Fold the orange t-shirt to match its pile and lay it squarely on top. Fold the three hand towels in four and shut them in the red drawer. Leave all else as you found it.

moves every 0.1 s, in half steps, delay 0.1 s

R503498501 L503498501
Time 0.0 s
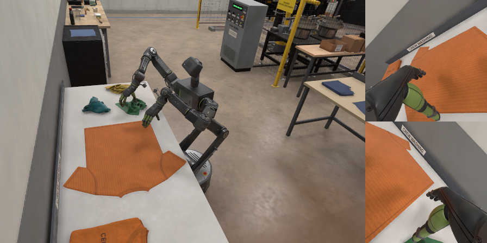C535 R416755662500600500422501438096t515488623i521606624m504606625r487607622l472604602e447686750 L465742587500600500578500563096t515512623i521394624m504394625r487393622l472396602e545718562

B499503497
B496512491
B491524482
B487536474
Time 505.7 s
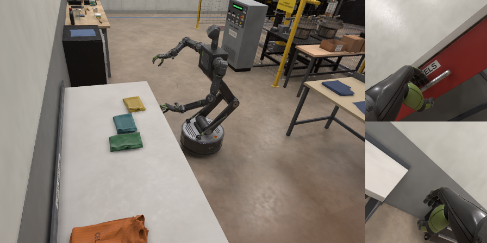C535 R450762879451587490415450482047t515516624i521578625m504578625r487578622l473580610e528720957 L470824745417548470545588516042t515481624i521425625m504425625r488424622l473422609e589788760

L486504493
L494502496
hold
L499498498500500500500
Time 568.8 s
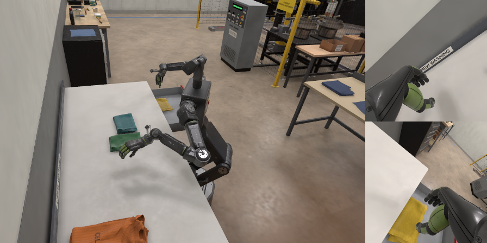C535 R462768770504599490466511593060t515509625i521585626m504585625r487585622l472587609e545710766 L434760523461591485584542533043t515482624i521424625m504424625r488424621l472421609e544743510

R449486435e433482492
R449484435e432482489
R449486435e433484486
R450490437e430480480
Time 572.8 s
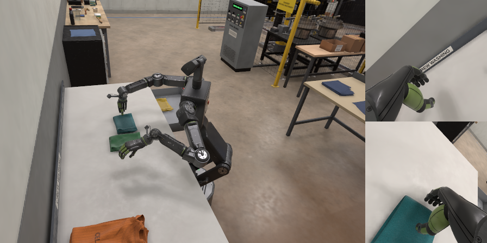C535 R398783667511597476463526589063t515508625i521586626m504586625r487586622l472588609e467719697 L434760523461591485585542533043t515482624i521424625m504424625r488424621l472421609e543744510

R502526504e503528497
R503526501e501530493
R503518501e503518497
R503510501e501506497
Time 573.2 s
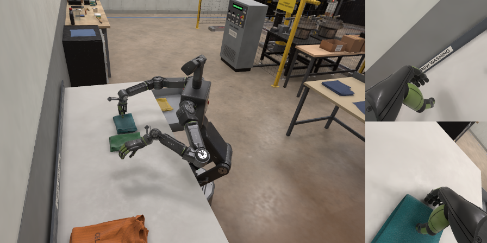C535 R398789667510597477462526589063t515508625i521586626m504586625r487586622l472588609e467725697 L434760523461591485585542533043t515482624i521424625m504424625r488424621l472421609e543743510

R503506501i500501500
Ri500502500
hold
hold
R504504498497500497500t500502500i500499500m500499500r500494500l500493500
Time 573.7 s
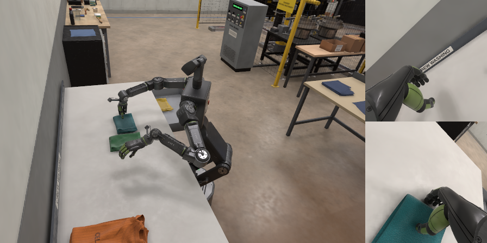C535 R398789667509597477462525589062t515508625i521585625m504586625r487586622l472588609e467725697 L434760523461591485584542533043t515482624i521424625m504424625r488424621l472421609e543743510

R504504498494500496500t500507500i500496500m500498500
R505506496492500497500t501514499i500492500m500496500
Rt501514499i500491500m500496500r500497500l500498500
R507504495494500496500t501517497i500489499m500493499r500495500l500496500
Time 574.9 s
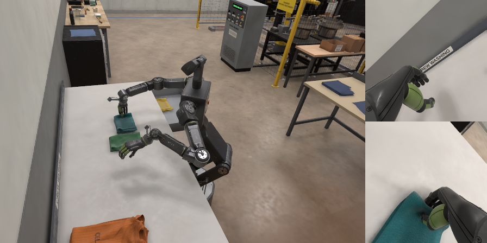C535 R399790664513594468464534587015t516535621i521564624m504567624r487566622l472567609e468726698 L434760523461591485585542533043t515482624i521424625m504424625r488424621l472421609e543743510

R503500497497500499500i500493498m500496499r500497500l500497500
R505500496495500498500t501510497i499492498m500496499r500497499l500497500
Ri499491497m500495499r500496499l500497500
R504500498496500500500t500510497
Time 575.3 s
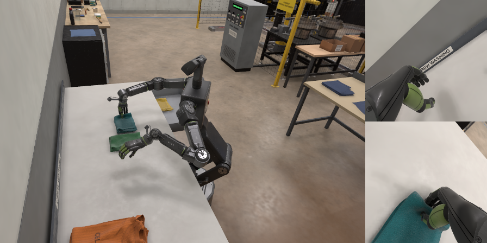C535 R399790663514593466464537586011t516537621i521562625m504564624r487563622l472564609e468727698 L434760523461591485585542533043t515482624i521424625m504424625r488424621l472421609e543743510

R503500497495500498500l500498500
R505500496t501510497i500491498m500496499r500498500
R505500496497500499500t501510497
R505500496496500500500l500499500
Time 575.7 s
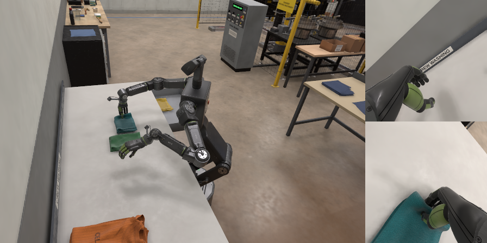C535 R400790663516592463465540585009t516538622i521562625m504563624r487560621l472561609e468727698 L434760523461591485585542533043t515482624i521424625m504424625r488424621l472421609e543743510

R504500498495500498500t501511496i500490497m500495499r500498500
R504500498t501512496l500498500
Ri499490497r500498500
Ri499490497
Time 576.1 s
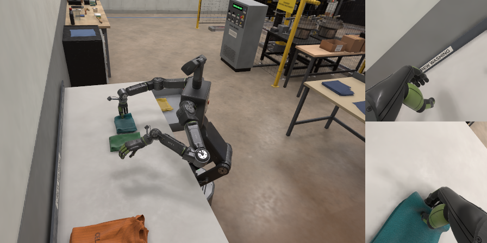C535 R400790662517591461465542584009t516538622i521561625m504562625r487558622l472559609e468727698 L434760523461591485585542533043t515482624i521424625m504424625r488424621l472421609e543743510

Rt501513496i499489497m501495498r500498500l500499500
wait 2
Rt501514495i500489496m500495498r500498500l500499500
hold
R502498499
R503486497501500502500
R504470489503500501500m500495498
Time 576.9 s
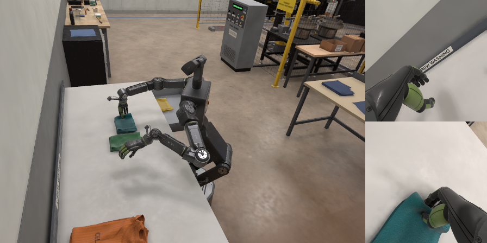C535 R400790662517591461465542584008t516538623i521560625m504561625r487556622l472557609e468727698 L434760523461591485585542533043t515482624i521424625m504424625r488424621l472421609e543743510

R506448484505500502500
R510432478506498504500
R513426475509500505500i499489496
R517428473511500504500
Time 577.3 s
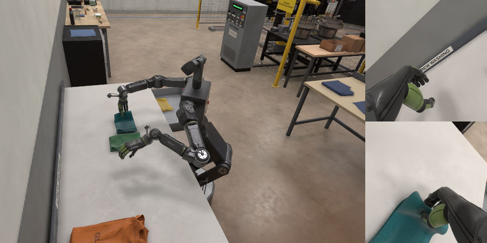C535 R401778658515592465464538585008t516538623i521560625m504561625r487556622l472557609e467723698 L434760523461591485585542533043t515482624i521424625m504424625r488424621l472421609e543743510

R520430467513500505500e496456480
R523432464515502504500m501494498e499454474
R523432468515502504500e498458470
R521430473516502506500l500499500e499448468
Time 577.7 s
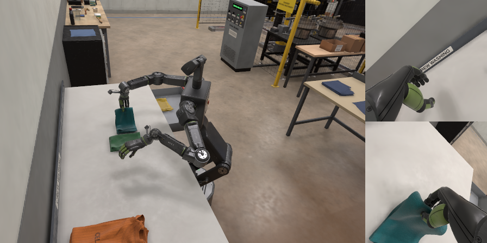C535 R405764651511596474464528589007t516538622i521560625m504561625r487556622l472557609e466713694 L434760523461591485585542533043t515482624i521424625m504424625r488424621l472421609e543743510

R516426486516502506500t501514495e503438472
R515426500518502505500e506448478
R521420513518502507500i499488496e508450492
R530422519518504507500e510450502
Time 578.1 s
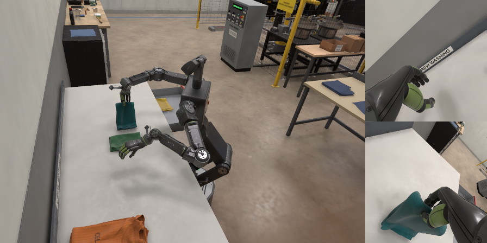C535 R408749649505599487464514592007t516539622i521561625m504561625r487556622l472556609e467702689 L434760523461591485585542533043t515482624i521424625m504424625r488424621l472421609e543743510

R535434524518504507500r500499499e513446510
R538452527518502505500e513452514
R536472532512502503500e514464527
R534486537e514472537
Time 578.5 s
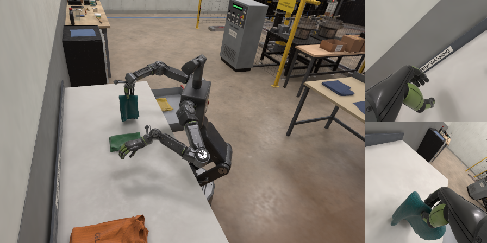C535 R414737654500600498465502594007t516539622i521561626m504561626r487555621l472556609e470691692 L434760523461591485585542533043t515482624i521424625m504424625r488424621l472421609e543743510

R532490547e520466546
R530492554e527456547
R531492561502500499500e532452547
R531492565e536452547
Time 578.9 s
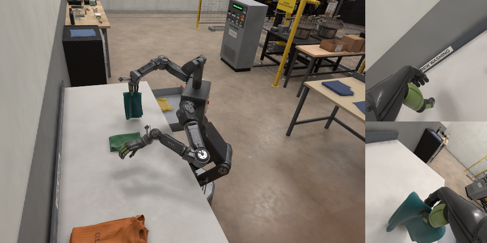C535 R421735665499600500466499594007t516539622i521561626m504561626r487555621l472556609e474684703 L434760523461591485585542533043t515482624i521424625m504424625r488424621l472421609e543743510

R529492570e540458550
R529494577e545462552
R530494578e547466552
R531494580503500501500e545478557
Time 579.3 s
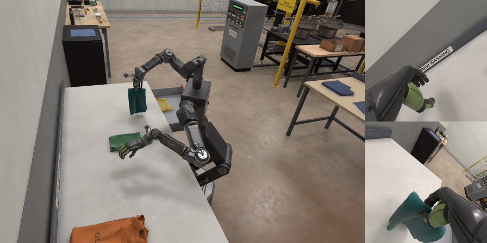C535 R427734681500600501466499594007t516539622i521561626m504561626r487555621l472556609e483674714 L434760523461591485585542533043t515482624i521424625m504424625r488424621l472421609e544743510

R533494580e544490561
R535496579e545498563
R535496579e548502560
R537496575
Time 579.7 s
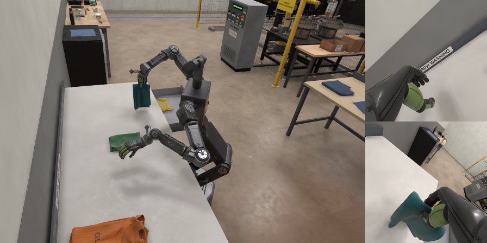C535 R434733698499600502466498594007t516539622i521561626m504561626r487555621l472556609e493671728 L434760523461591485585542533043t515482624i521424625m504424625r488424621l472421609e544743510

R542496571
R541498563503500501500
R526498539
R508498514
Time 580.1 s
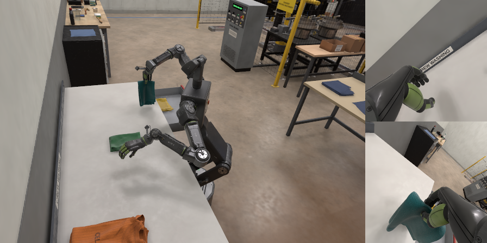C535 R442733713498600502466497594007t516539622i521561626m504561626r487555621l472556609e504673741 L434760523461591485584542533043t515482624i521424625m504424625r488424621l472421609e544743510

R501498502
hold
hold
hold
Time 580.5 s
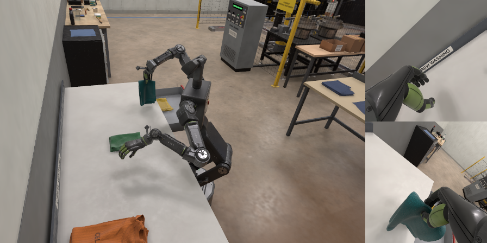C535 R442733713499600503466497594007t516539622i521561626m504561626r487555621l472556609e505674742 L434760523461591485585542533043t515482624i521424625m504424625r488424621l472421609e544743510

R502500504
R504500505
hold
hold
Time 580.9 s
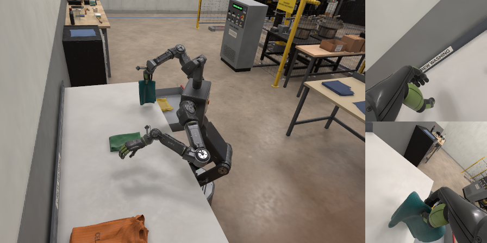C535 R442733713499600503466497594007t516539622i521561626m504561626r487555621l472556609e505674742 L434760523461591485585542533043t515482624i521424625m504424625r488424621l472421609e544743510

R501498502
hold
R508498509
R528498529
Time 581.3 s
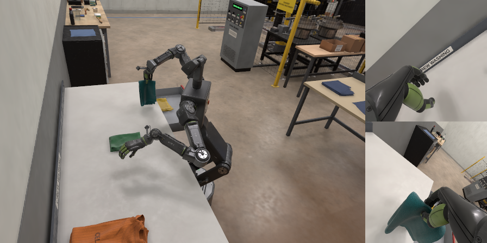C535 R443733714499600503466497594007t516539622i521561626m504561626r487555621l472556609e505674742 L434760523461591485585542533043t515482624i521424625m504424625r488424621l472421609e544743510

R547498547e553506536
R555500555
R557500551
R559502549499500498500
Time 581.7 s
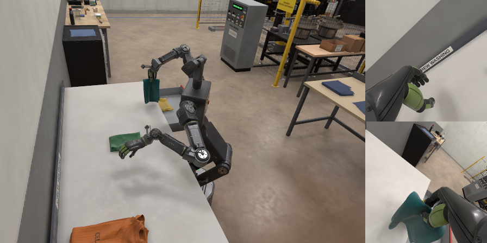C535 R452733723499600503466497594007t516539622i521561626m504561626r487555621l472556609e515676749 L434760523461591485585542533043t515482624i521424625m504424625r488424621l472421609e544743510

R557500549
R557502551
R559502550499500498500
R559504550
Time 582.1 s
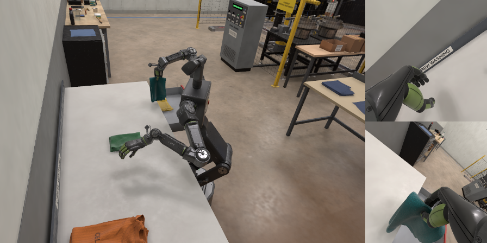C535 R464734734499600502466498594007t516539622i521561626m504561626r487555621l472556609e530683758 L434760523461591485585542533043t515482624i521424625m504424625r488424621l472421609e544743510

R559504549e574552524
R558506547e572558519
R558506547499502498500e570566515
R555506546497500499500e563578509
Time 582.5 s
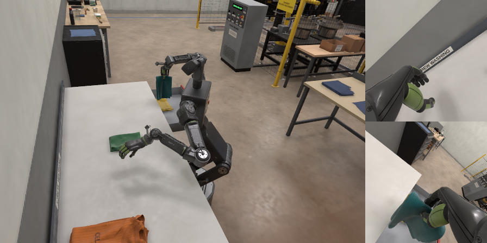C535 R477735744499600501466499594007t516539622i521561626m504561626r487555621l472556609e546695764 L434760523461591485584542533043t515482624i521424625m504424625r488424621l472421609e544743510

R554508544
R556510543499500498500
R557512540497500497500
R562514536494500496500e563568483
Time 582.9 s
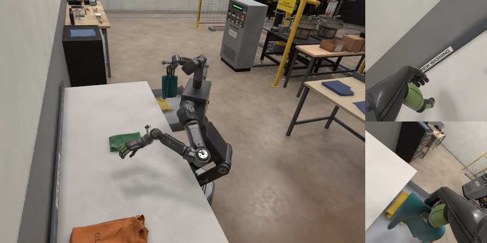C535 R489737754500600499465501594007t516539622i521561626m504561626r487555621l472556609e560713765 L434760523461591485584542533043t515482624i521424625m504424625r488424621l472421609e544743510

R568520531494502496500e572558475
R573528527494502496500e579552465
R571532521495500498500e582548457
R567538519495500498500e583536450
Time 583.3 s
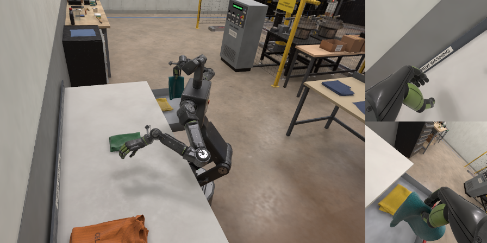C535 R502741760502600494466506594007t516539622i521561626m504561626r487555621l472556609e575726760 L434760523461591485584542533043t515482624i521424625m504424625r488424621l472421609e544743510

R559540515494500496500t501514495e574520450
R545542513494500496500e569502452
R533546511492500497500e558486457
R524552509489500496500e550476465
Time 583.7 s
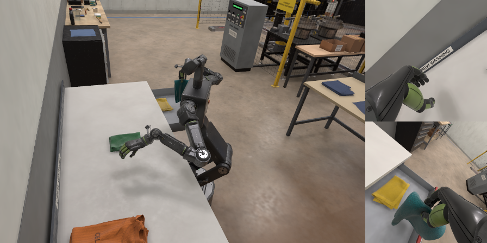C535 R516751763504599489466512593007t516539623i521561626m504561625r487555621l472556609e591731749 L435760523461591485584542533043t515482624i521424625m504424625r488424621l472421609e544743510

R517560510487502495500
R513570510487500495500r501499500
R508570508488500497500
R504558505490500498500m500494498l500499500
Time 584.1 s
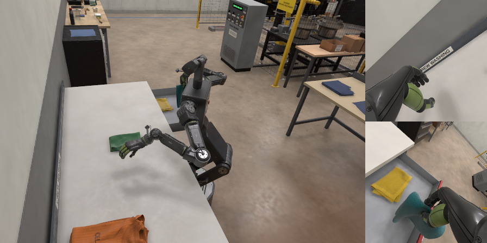C535 R520763765507598481467521592007t516538623i521560626m504561625r487555621l472556609e599728744 L435760523461591485584542533043t515482624i521424625m504424625r488424621l472421609e543743510

R501540502495500498500e502508495
R500520500i500488496m500494498e503504497
Re501502497
Rt501516494
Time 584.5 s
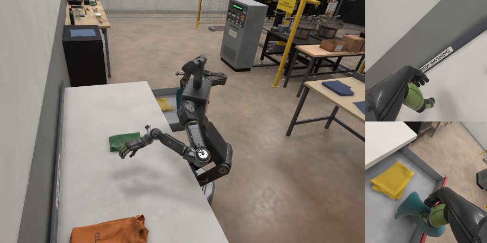C535 R521773765509597476467526591007t516538623i521560625m504560625r488554621l472555609e601728743 L434760523461591485584542533043t515482624i521424625m504424625r488424621l472421609e543743510

Ri499488496
Rm500494498r500499500
hold
hold
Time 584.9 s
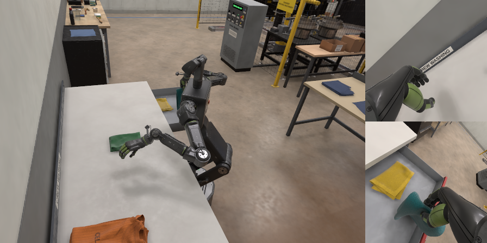C535 R521772765509597476467525591007t516538623i521559626m504560625r488554621l472555609e601729742 L435760523461591485584542533043t515482624i521424625m504424625r488424621l472421609e543743510

Ri499488496
Rl500499500
hold
Rt501517494i499487496m500494498r500499500
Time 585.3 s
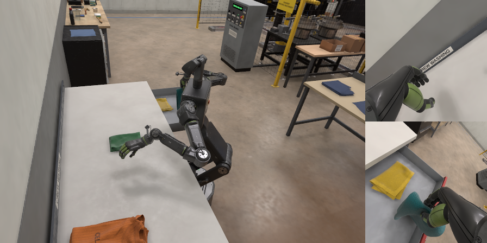C535 R521772765509597476467525591007t516537623i521559626m504560626r488554622l472555609e601729742 L435760523461591485584542533043t515482624i521424625m504424625r488424621l472421609e543743510

hold
hold
Rt501518493m501493497r500498500l500499500
Ri499487495
hold
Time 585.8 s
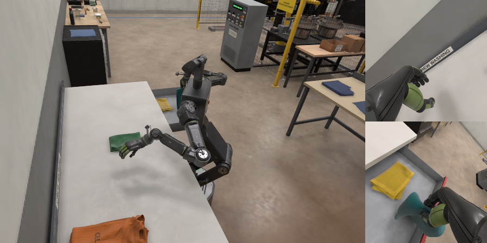C535 R521772765509597476467525591007t516537624i521559626m504559626r488553622l472554609e601729742 L435760523461591485584542533043t515482624i521424625m504424625r488424621l472421609e543743510

hold
hold
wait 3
R494504507497500499500
R489510516495500498500
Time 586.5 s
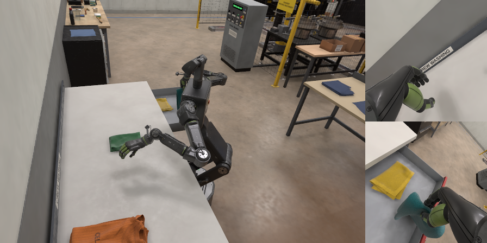C535 R521772765509597476467525591007t516537624i520559626m504559626r488552622l472554609e601729742 L435760523461591485584542533043t515482624i521424625m504424625r488424621l472421609e543743510

R487516525495500498500
R484520533493500499500
R483522536492500497500
R483522536492500497500
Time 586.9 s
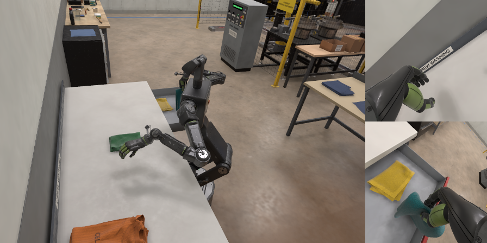C535 R519776770510595472467530590007t516537624i520559626m504559626r488552622l472554609e597727746 L434760523461591485584542533043t515482624i521424625m504424625r488424621l472421609e543743510

R483522536495500498500
R483522536495500498500
R483520536495500498500
R482518539495500498500e472498521
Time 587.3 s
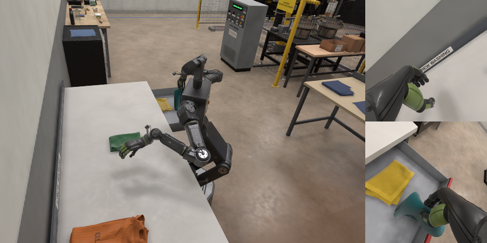C535 R516781778512594467468535588007t516537624i520558626m504559625r488552622l472554609e592725751 L435760523461591485584542533043t515482624i521424625m504424625r488424621l472421609e544743510

R482518539e471500519
R484518538497500499500
R485520535495500498500
R485524535
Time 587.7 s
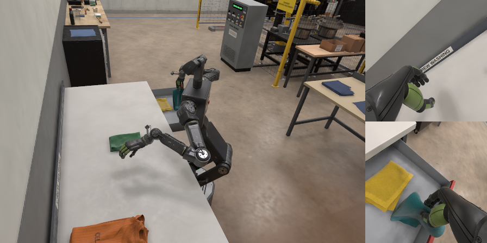C535 R512785786513592464468539587007t516537624i520558626m504559625r488552622l472554609e585724755 L435759523460591485584542533043t515482624i521424625m504424625r488424621l472421609e544743510

R486524532497502499500
R488526532
R488528532497500499500
R488528532
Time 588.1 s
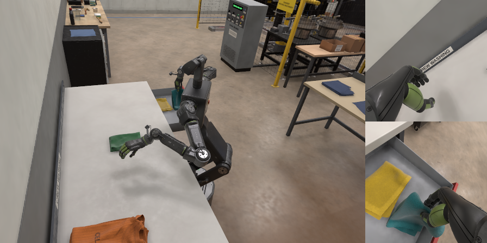C535 R509791793514591461469542586007t516537624i520558626m504559625r488552622l472554609e579722759 L435760523460591485584542533043t515482624i521424625m504424625r488424621l472421609e544743510

R486530528
R488532527499500498500
R490532526
R489532525500500500500
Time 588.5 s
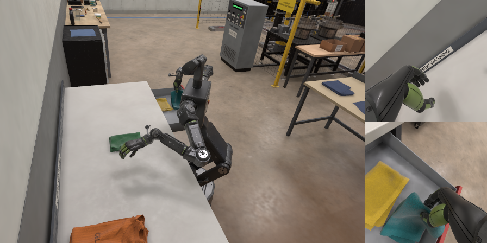C535 R507797799515590459469543585007t516537624i520558626m504559625r488552622l472554609e571719762 L435760523461591485584542533043t515482624i521424625m504424625r488424621l472421609e544743510

R491534524
R493536523
R492538521
R490538517
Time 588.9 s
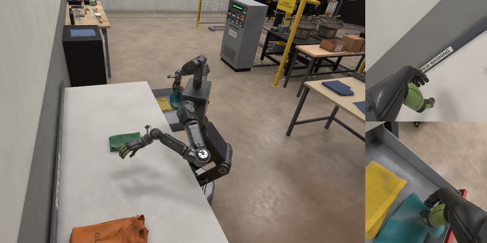C535 R505806805515590459469544584007t516537624i520558626m504559625r488552622l472554609e562717765 L435760523461591485584542533043t515482624i521424625m504424625r488424621l472421609e544743510

R493538514e463508505 Le500500500
R494540511
R498544510503500501500
R495540509
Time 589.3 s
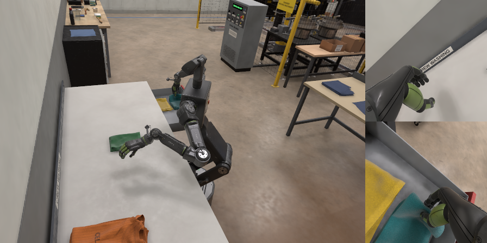C535 R504815808515590459469544584007t516537624i520558626m504559625r488552622l472554609e553718766 L434760523461591485584542533043t515482624i521424625m504424625r488424621l472421609e544743510

R498532505
R498524501
R500512500
hold
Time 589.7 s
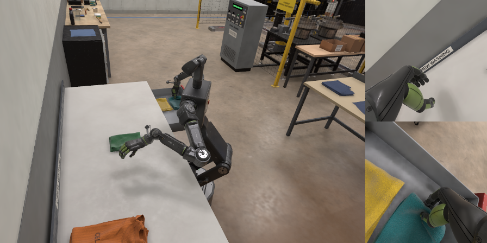C535 R503822809515590460469543585007t516537624i520558626m504559625r488552622l472554609e547721766 L434760524461591485584542533043t515482624i521424625m504424625r488424621l472421609e544743510

R499500498502500499500
hold
hold
R500498500503500501500
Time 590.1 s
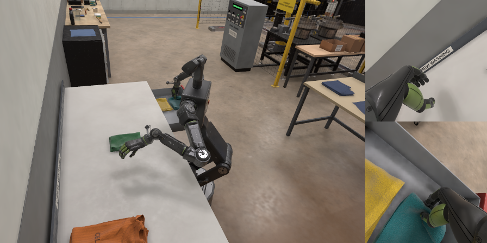C535 R503823809515591460469542585007t516537624i520558626m504559625r488552622l472554609e547721766 L434760523461591485584542533043t515482624i521424625m504424625r488424621l472421609e544743510

R499498503505500502500t501516494i500489496m500495498r500501500l500501500
R497500503506500504500t500507498i500495498m500498499r500505500l500505500
R497500503505500502500t499496500i501504499m500504500r500507499l500509500
R499500503507500501500t499493501i500505500m500505500r500511500l500511500
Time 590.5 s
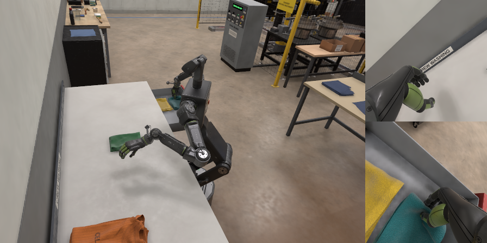C535 R503823810513592463468539586007t516536624i521559626m504559625r488553622l472555609e548721766 L434760523461591485584542533043t515482624i521424625m504424625r488424621l472421609e544743510

R497498503508500503500t499493501i500505500m500505500r500509500l500507500
R497498503508500503500t499491500i500507500m500506500r500509501l500508500
R497498503507500501500t499492500i500504500
R499498503505502502500t500490499i500505500m500505500r500506500l500507500
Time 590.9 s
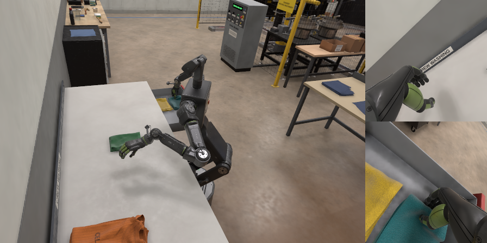C535 R503823811512594467468535588020t515530625i521564626m504564626r488564621l472565609e549720766 L434760523461591485584542533043t515482624i521424625m504424625r488424621l472421609e544743510

R499498503505500502500t500492499i500504500m500504500r500505500l500505500
R499498503507500501500t500496500i500506500m500505500r500506500l500506500
R496498502507500501500t500498501i500506500m500506500r500506500l501506500
R497500503508500503500t500498501i500505500m500506500r500506500l501506500
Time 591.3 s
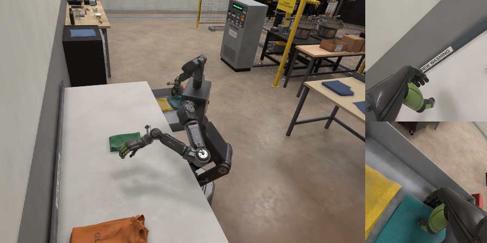C535 R502823812510595472467530589037t515519624i521571626m504571626r488571622l472573609e550720766 L434760524461591485584542533043t515482624i521424625m504424625r488424621l472421609e544743510

R497500503506500504500t501496500i500505500m500506500r500506500l500505500
R499498503505500502500t501496500i500505500m500505500r500505500l500505500
R499496503507500501500t500496500r500504500
R497486503507500501500i500503500m500502500l500503500
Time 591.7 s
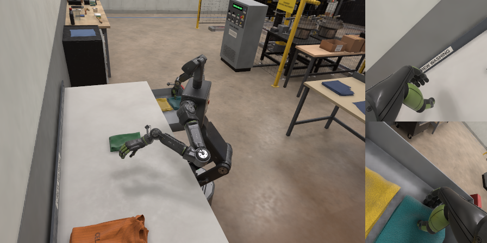C535 R502823813508597477467525591048t515515624i521578626m504579626r488579622l472581610e551720766 L434760523461591485584542533043t515482624i521424625m504424625r488424621l472421609e544743510

R497476503505500502500t500497500i500503500m500503500r500503500l500503500
R497462503505500502500
R499452503505500502500t500497500i500502500m500503500r500502500l500502500
R500446500505500502500t500498500
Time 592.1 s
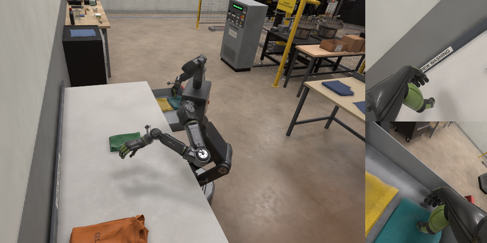C535 R502819814507598481466520592055t515512625i521582626m504582626r488583622l472585609e555718766 L434760524461591485584542533043t515482624i521424625m504424625r488424621l472421609e544743510

R500446496504500500500i500501500r500501500
R500446491i500501500
R501446487503500501500t500499500i500501500r500501500l500501500
R502448484
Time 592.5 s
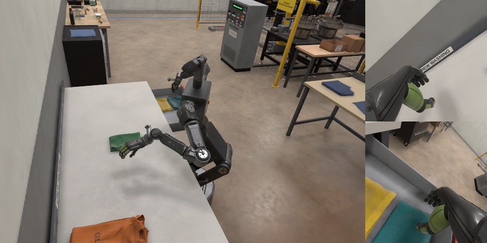C535 R502807814506599485466516593059t515510625i521583626m504584626r488584622l472586609e564717764 L435760523461591485584542533043t515482624i521424625m504424625r488424621l472421609e544743510

R503450481i500501500m500501500r500501500
R501450478502500499500
R500452476t500499500i500501500r500501500
R498454477
